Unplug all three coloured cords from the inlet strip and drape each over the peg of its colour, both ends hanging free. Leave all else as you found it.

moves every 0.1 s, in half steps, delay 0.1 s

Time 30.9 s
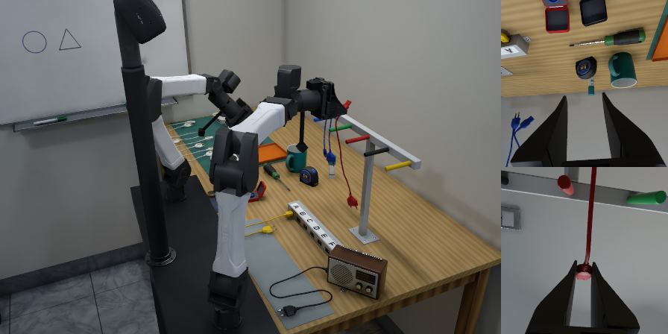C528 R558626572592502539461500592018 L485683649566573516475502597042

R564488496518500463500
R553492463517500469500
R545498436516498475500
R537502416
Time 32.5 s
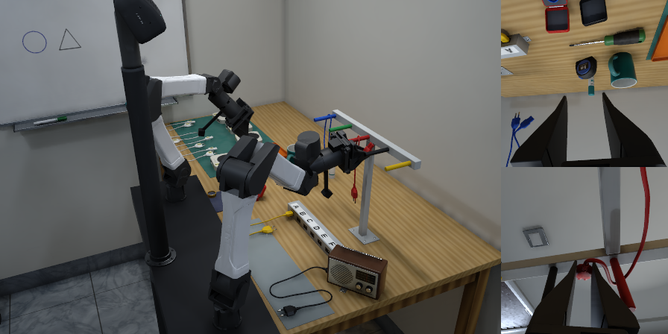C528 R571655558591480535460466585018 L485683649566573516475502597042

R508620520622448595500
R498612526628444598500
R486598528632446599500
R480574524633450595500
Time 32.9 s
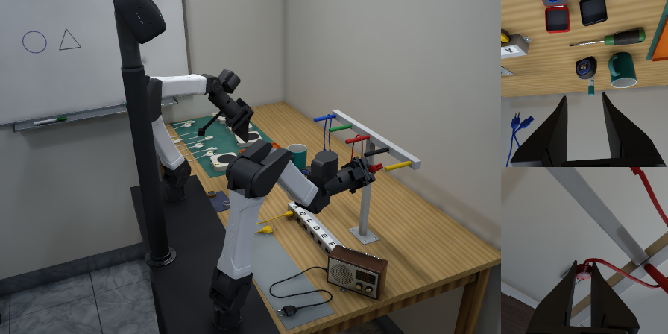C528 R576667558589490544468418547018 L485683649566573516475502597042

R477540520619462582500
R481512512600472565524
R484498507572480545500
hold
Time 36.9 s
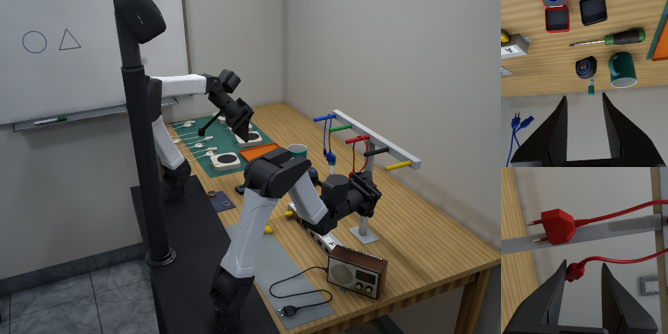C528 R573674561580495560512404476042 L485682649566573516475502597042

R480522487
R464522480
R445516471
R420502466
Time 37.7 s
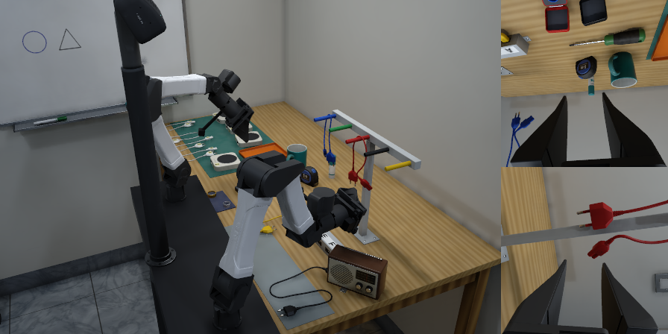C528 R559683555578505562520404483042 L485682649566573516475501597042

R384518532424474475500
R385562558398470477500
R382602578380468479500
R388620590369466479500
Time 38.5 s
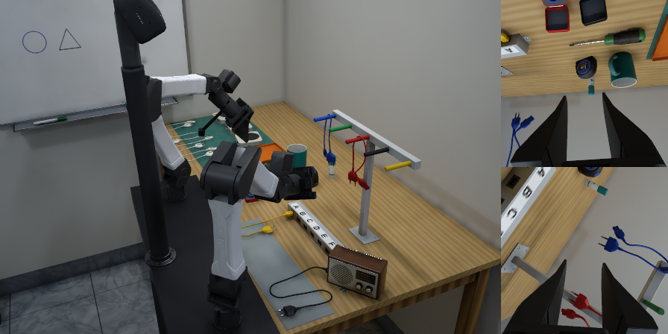C528 R522684579559534573491413548042 L485682649566573516475501597042

R420654529355468472500
R448648511363470472500
R473640500375474474500
R500628490398480479500
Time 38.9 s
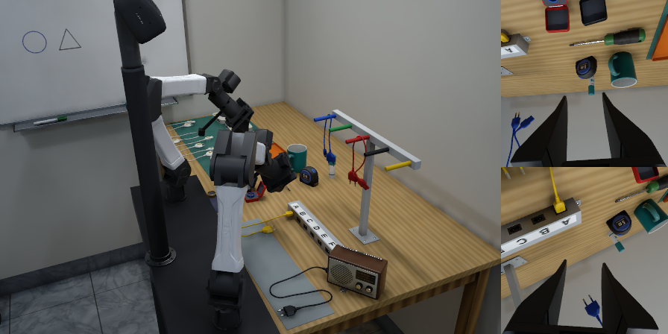C528 R508698596554562557471451582042 L485682649566573516475501597042

R518618482421486485500
R528602474
R531584480
R529562490
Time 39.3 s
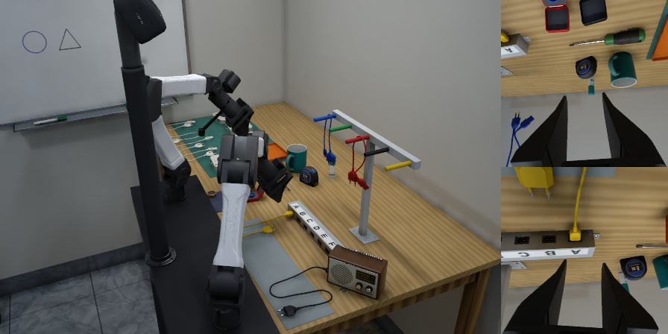C528 R508712600555574538462482591042 L485682649566573516475501597042

R529540498
R527526500
R523516499
hold
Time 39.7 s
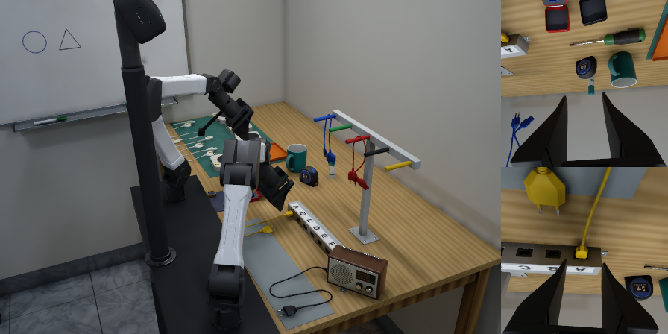C528 R510720599555577531460492591042 L485682649566573516475501597042

hold
R523524497
R531536499491502494500
R543550501489502493500
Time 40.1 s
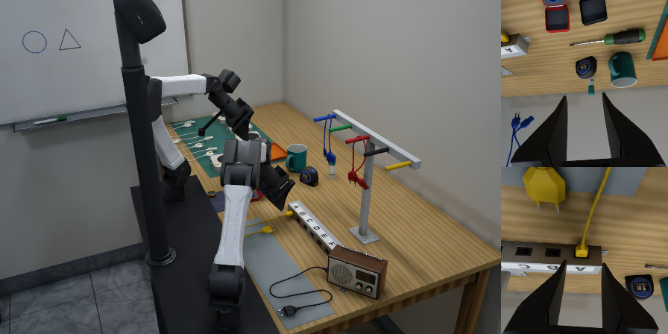C528 R511720599556577531459492591042 L485682649566573516475501597042

R552562505487504493500
R558566507485504493500
R557564509
R550554505487502493500
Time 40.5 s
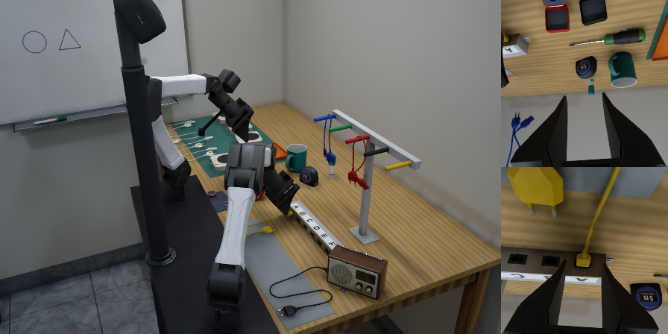C528 R515727601557577529461495592042 L485682649566573516475501597042

R539544498
R528532494
hold
hold
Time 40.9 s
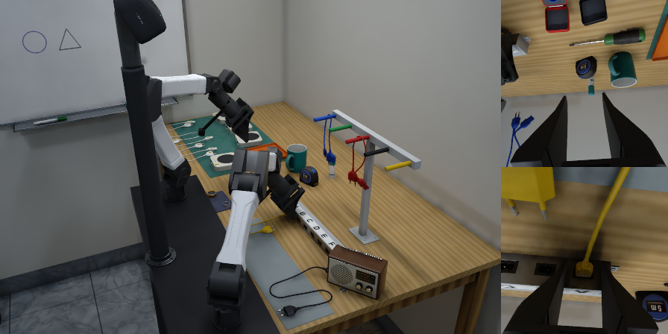C528 R519731603558577527461497592042 L485682649566573516475501597042

R515516489493500496460
R515516489493500496460
R515516489493500496467
hold
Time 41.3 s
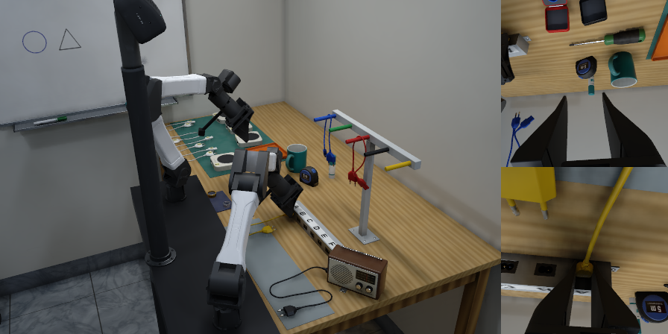C528 R519731603558577527461497592018 L485682649566573516475501597042

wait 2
R454506486487490511500
R396498479482478525500
R350492465475468538500
R315488447467462546500
R286484440464456551500
R261480434463452557500
R249478432462450559500
R275472444470456551500
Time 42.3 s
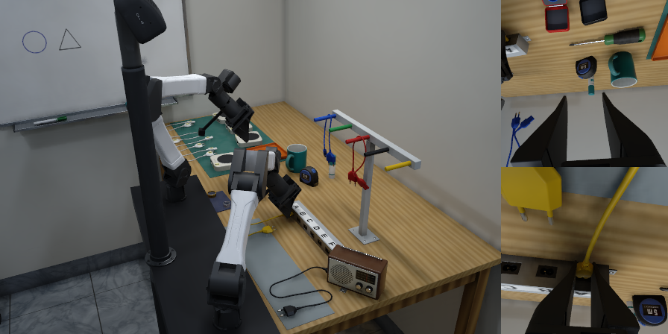C528 R511731602550582527455499589018 L485682649566573516475501597042

R359470454480474536500
R437466459487490524500
R480446469493498513500
R498418479499502504500
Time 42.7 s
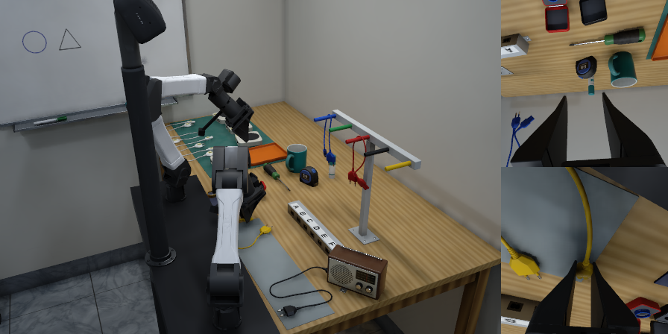C528 R481731596528593523437500578018 L485682649566573516475501597042

R516378483507504495500
R530342484513506487500
R546314486522510476500
R559298482526512467500
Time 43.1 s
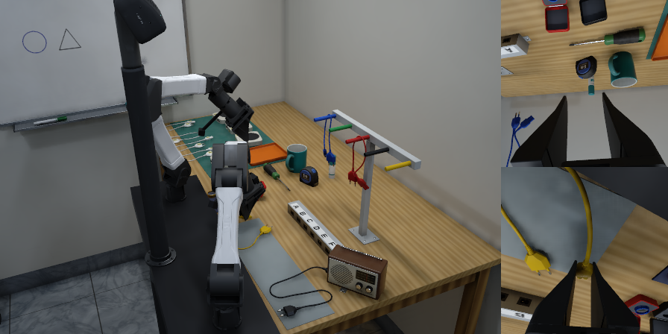C528 R481724593527594521437501578018 L485682649566573516475501597042

R565298476525514461500
R565306467524516458500
R561316456520518457500
R556316449520518455500
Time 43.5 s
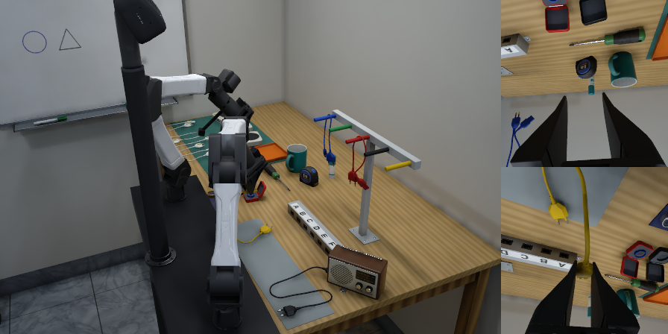C528 R488699592540586531440498580018 L485682649566573516475501597042

R556306441522518456500
R557296429526518455500
R558292413528516455500
R562294395528516455500
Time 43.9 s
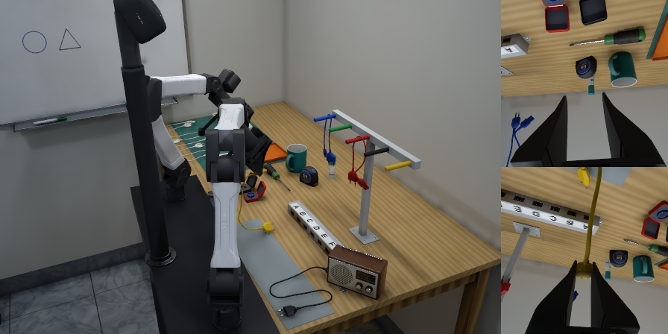C528 R495678586557575534446502584018 L485682649566573516475501597042

R573302377525514454500
R582318361519514453500
R592334353515514452500
R600344346514516454500
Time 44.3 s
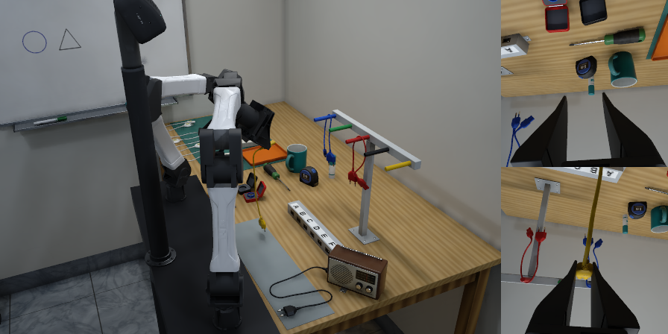C528 R503649572571558541452497588018 L485682649566573516475501597042

R609362342516516456500
R607382341515514460500
R601414348511510468500
R594442363508506475500
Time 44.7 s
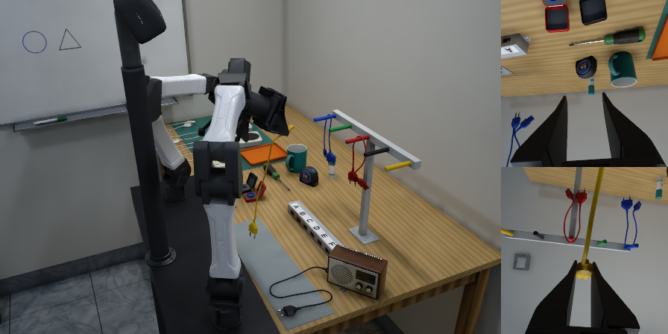C528 R517631549582541539458498591018 L485682649566573516475501597042

R581466385
R568482405
R554490424
R543494438
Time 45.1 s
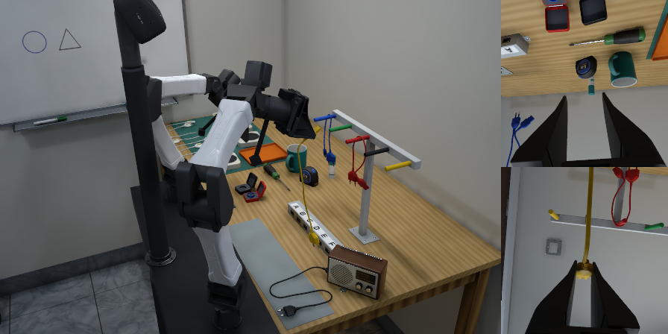C528 R531624526589532532466500594018 L485682649566573516475501597042

R529492451
R522492466
R515492479
R508494492
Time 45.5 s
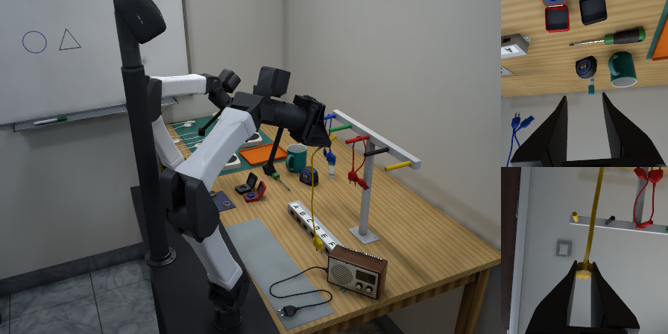C528 R538624515589532532466500594018 L485682649566573516475501597042

R502496500
R499496504
hold
hold
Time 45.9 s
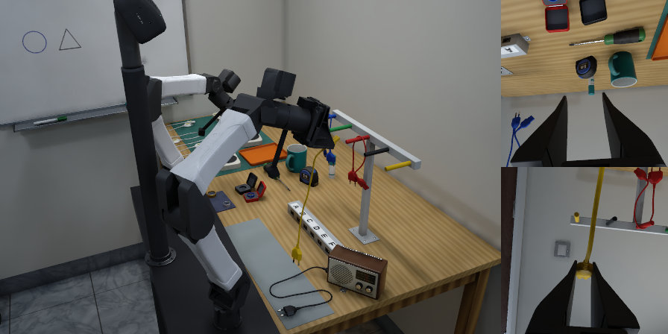C528 R539624513588533535463500593018 L485682649566573516475501597042

hold
hold
hold
hold
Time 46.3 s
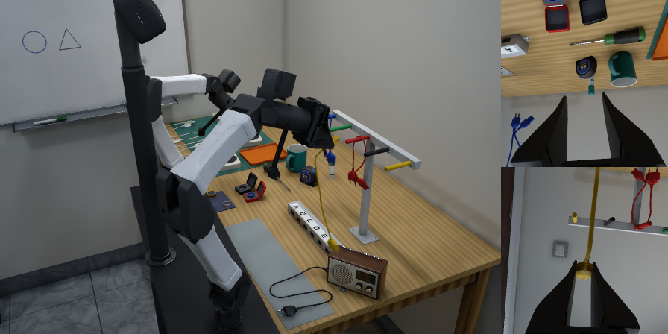C528 R539624514587533536462500592018 L485682649566573516475501597042

hold
hold
hold
hold
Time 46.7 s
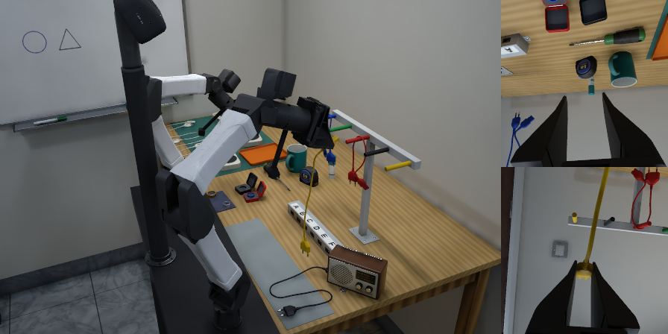C528 R539624514587533536461500592018 L485682649566573516475501597042

hold
hold
hold
hold
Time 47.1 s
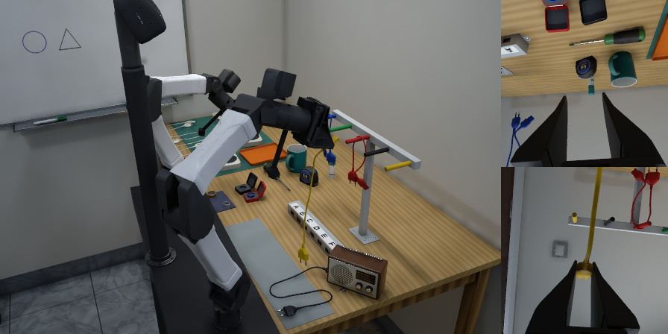C528 R539624514587533536461500592018 L485682649566573516475501597042

R508490502504498493500
R518490504506498491500
R532490511507498485500
R549488519509498479500
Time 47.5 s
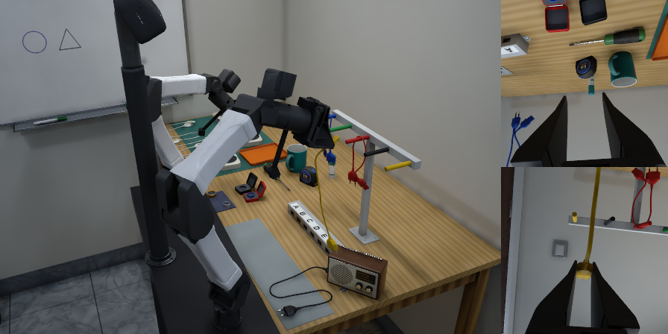C528 R540624514587532536462500592018 L485682649566573516475501597042

R572488535510498474500
R594486548511496468500
R620486559514496464500
R638490572513496462500
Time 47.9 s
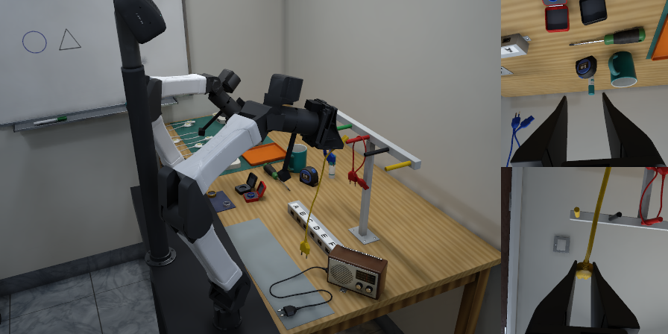C528 R546625516590525536463500593018 L485682649566573516475501597042

R645494577513496462500
R643490577513496460500
R636480569516496456500
R626472561518496455500
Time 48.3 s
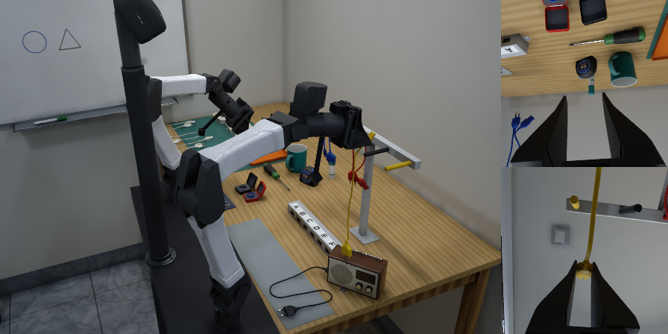C528 R565628525592513536464502593018 L485682649566573516475501597042

R610470549518496455500
R592470537518496455500
R573476514515496458500
R560484489515496462500
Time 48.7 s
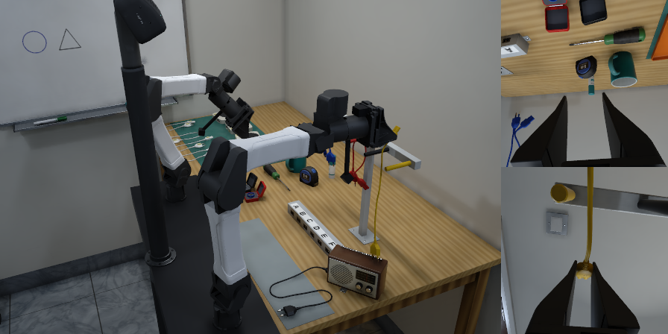C528 R582628533593497536464501593018 L485682649566573516475501597042

R551492456511498470500
R544500432510496475500
R535514426508496481500
R523530431
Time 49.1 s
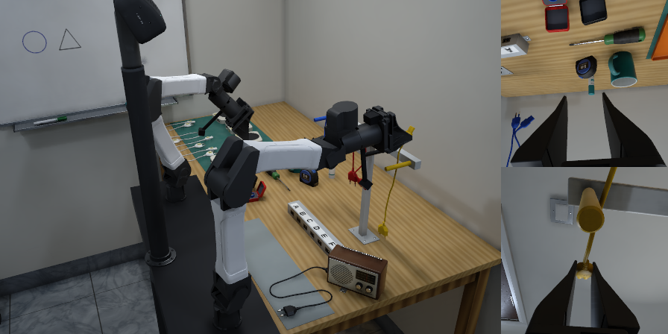C528 R590627528592483535465500594018 L485682649566573516475501597042

R499540451507492487500
R479542467
R470550479510492490500
R470556487514494491500
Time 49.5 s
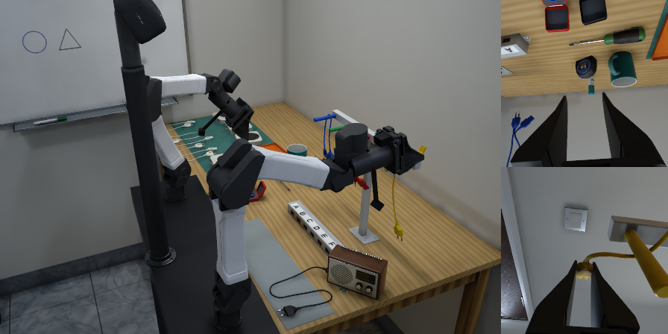C528 R593637518592482535465501594018 L485682649566573516475501597042

R478558489528496496500
R486566491540496505500
R492576492552492514500
R499592496562488524500
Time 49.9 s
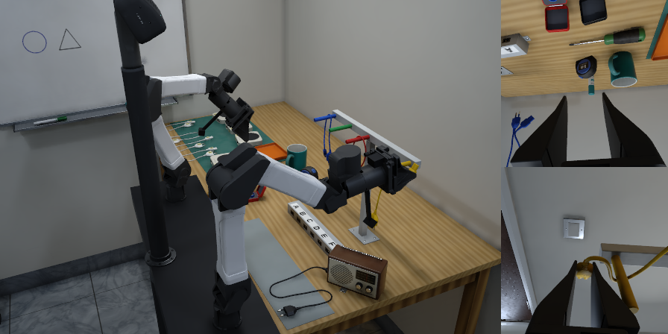C528 R589648517591480536463495593018 L485682649566573516475501597042

R504614499576480546500
R507624506590470565500
R508616510605460579500
R509602514616452585500
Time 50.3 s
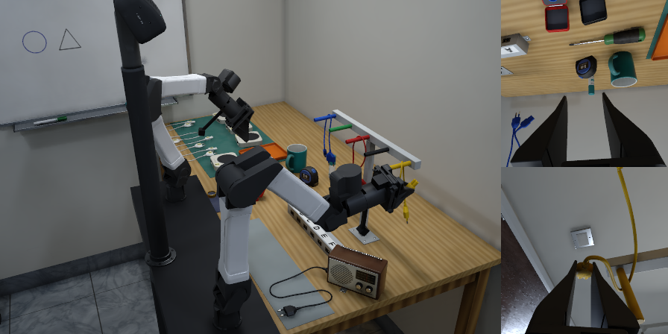C528 R590659516592482535461464584018 L485682649566573516475501597042

R506590520624448587500
R501570525630446586500
R496540528634452581500
R494508527633460575500
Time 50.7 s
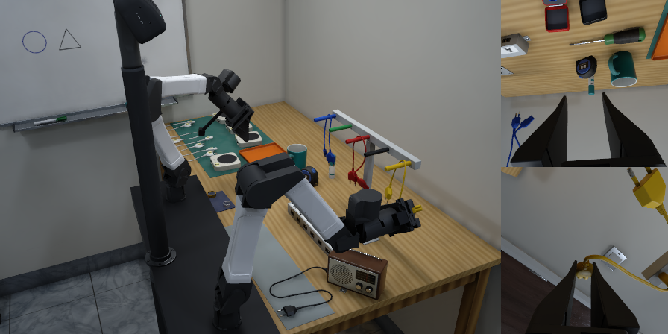C528 R593675516589497545473416547018 L485682649566573516475501597042

R493486521617468563500
R495476515595476550524
R498472508566482533500
hold
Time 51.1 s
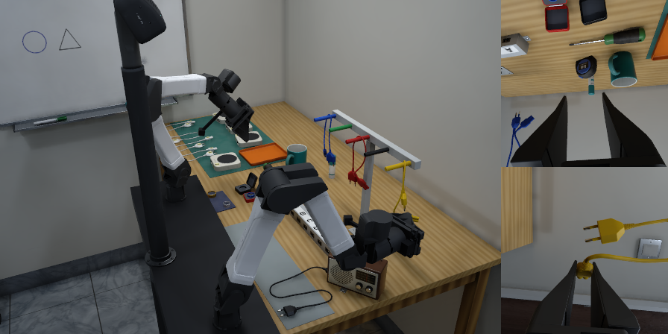C528 R592680519582501557504400496022 L485682649566573516475501597042

hold
R506478499516496500500
hold
hold
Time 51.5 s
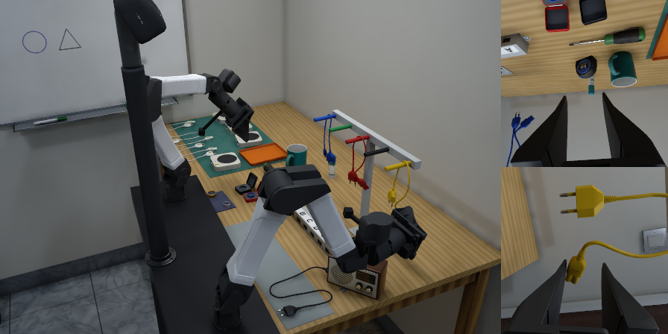C528 R591678519580499560513403480042 L485682649566573516475501597042

hold
hold
hold
hold
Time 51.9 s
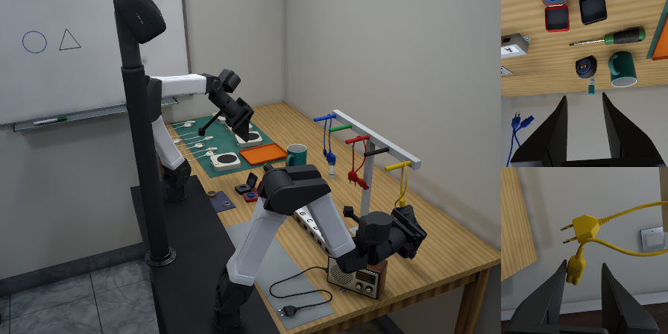C528 R591677519580498560513403479042 L485682649566573516475501597042

hold
hold
hold
hold
